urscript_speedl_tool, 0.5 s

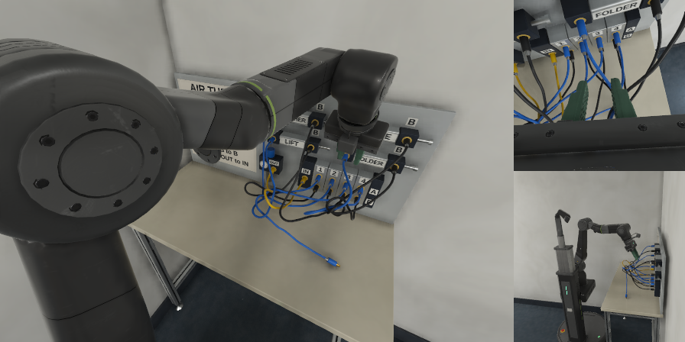R 223 293 444, 24 89 38, 81 3 -59, 28. Base. Head -63 37. Camera 1417, 0 60 80, 100 0 0

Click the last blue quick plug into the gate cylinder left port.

speedl(in_tool([-0.232, 0.102, -0.069, -0.19, -0.22, 0.93]), a=5)
rq_move(189)
set_base([0.000, 0.000, 0.000])
set_head([0.00, 0.00])
